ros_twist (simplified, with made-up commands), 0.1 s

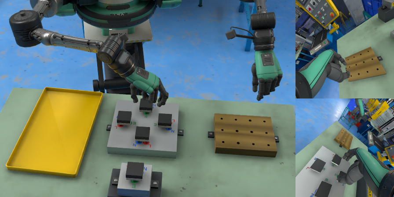R 556 48 150, 0 0 -100, 28 96 0, 60, tips 15 9 124, 24 84 125, 7 84 125, -10 40 65, -22 39 59. L 587 392 165, -1 1 -100, -100 2 1, 13, tips 15 -27 124, 15 -67 126, 7 -44 74, -10 -40 66, -21 -39 60. Base. Camera 1456 -86 997, -73 11 -68, 15 99 0

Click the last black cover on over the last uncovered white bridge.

right_twist: {linear: {x: -0.025, y: -0.222, z: 0.044}, angular: {x: -0.03, y: 0.00, z: -0.06}}
right_gripper: {position: 0.060}
right_thumb: {thumb_x: 0.000, thumb_y: 0.000, thumb_z: 0.000}
right_index: {index_x: 0.000, index_y: 0.000, index_z: 0.000}
right_middle: {middle_x: 0.000, middle_y: 0.000, middle_z: 0.000}
right_ring: {ring_x: 0.000, ring_y: 0.000, ring_z: 0.000}
right_little: {little_x: 0.000, little_y: 0.000, little_z: 0.000}
left_twist: {linear: {x: 0.000, y: 0.000, z: 0.000}, angular: {x: 0.00, y: 0.00, z: 0.00}}
left_gripper: {position: 0.013}
left_thumb: {thumb_x: 0.000, thumb_y: 0.000, thumb_z: 0.000}
left_index: {index_x: 0.000, index_y: 0.000, index_z: 0.000}
left_middle: {middle_x: 0.000, middle_y: 0.000, middle_z: 0.000}
left_ring: {ring_x: 0.000, ring_y: 0.000, ring_z: 0.000}
left_little: {little_x: 0.000, little_y: 0.000, little_z: 0.000}
cmd_vel: {linear: {x: 0.000, y: 0.000}, angular: {z: 0.00}}
